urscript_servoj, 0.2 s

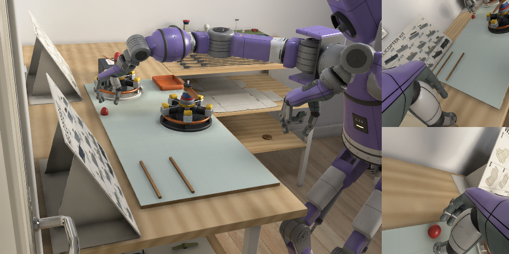R joints 124 65 -93 51 65 -62 51, 587 -638 69, 1 2 -100, 54 -84 -1, 39, tips 15 20 124, 24 73 125, 6 74 125, -10 40 66. L joints 150 51 -95 121 99 -61 23, 462 70 214, 0 0 -100, -65 76 0, 18, tips 15 -25 125, 15 -70 126, 6 -44 74, -10 -40 66. Torso joints 312. Base. Camera 1300 679 675, -58 -70 -43, -79 62 6
servoj([2.1586, 1.1305, -1.6153, 0.8864, 1.1277, -1.0831, 0.8941]) # right
rq_move(152) # right
set_thumb([0.015, 0.020, 0.124]) # right
set_index([0.024, 0.073, 0.125]) # right
set_middle([0.006, 0.074, 0.125]) # right
set_ring([-0.010, 0.040, 0.066]) # right
servoj([2.6264, 0.8967, -1.6572, 2.1074, 1.7212, -1.0571, 0.4060]) # left
rq_move(208) # left
set_thumb([0.015, -0.025, 0.125]) # left
set_index([0.015, -0.070, 0.126]) # left
set_middle([0.006, -0.044, 0.074]) # left
set_ring([-0.010, -0.040, 0.066]) # left
set_torso([0.312])
set_base([0.000, 0.000, 0.0000])

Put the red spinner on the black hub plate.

servoj([2.1407, 1.0519, -1.6119, 0.7437, 1.1262, -1.0631, 0.8830]) # right
rq_move(150) # right
set_thumb([0.015, 0.019, 0.124]) # right
set_index([0.024, 0.074, 0.125]) # right
servoj([2.6261, 0.8971, -1.6569, 2.1074, 1.7223, -1.0569, 0.4055]) # left
rq_move(209) # left
set_middle([0.006, -0.043, 0.074]) # left
set_ring([-0.010, -0.040, 0.065]) # left
set_base([0.000, 0.000, -0.0001])
